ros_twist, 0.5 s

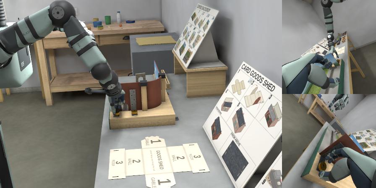R 486 -83 79, -2 11 -99, 28 95 10, 34, tips 13 16 104, 20 63 105, 5 63 105, -8 34 55. L 386 142 192, -6 -44 -89, -54 77 -34, 39, tips 13 -13 105, 20 -65 106, 5 -65 106, -8 -34 56. Base. Camera 547 -1292 590, 3 94 -35, 100 -6 -5

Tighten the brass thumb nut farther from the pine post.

right_twist: {linear: {x: 0.000, y: 0.008, z: -0.026}, angular: {x: 0.00, y: 0.01, z: -0.05}}
right_gripper: {position: 0.034}
right_thumb: {thumb_x: 0.000, thumb_y: 0.000, thumb_z: 0.000}
right_index: {index_x: 0.000, index_y: 0.000, index_z: 0.000}
right_middle: {middle_x: 0.000, middle_y: 0.000, middle_z: 0.000}
right_ring: {ring_x: 0.000, ring_y: 0.000, ring_z: 0.000}
left_twist: {linear: {x: 0.001, y: -0.001, z: 0.000}, angular: {x: 0.00, y: 0.00, z: 0.00}}
left_gripper: {position: 0.039}
left_thumb: {thumb_x: 0.000, thumb_y: 0.000, thumb_z: 0.000}
left_index: {index_x: 0.000, index_y: 0.000, index_z: 0.000}
left_middle: {middle_x: 0.000, middle_y: 0.000, middle_z: 0.000}
left_ring: {ring_x: 0.000, ring_y: 0.000, ring_z: 0.000}
cmd_vel: {linear: {x: 0.000, y: 0.000}, angular: {z: 0.000}}
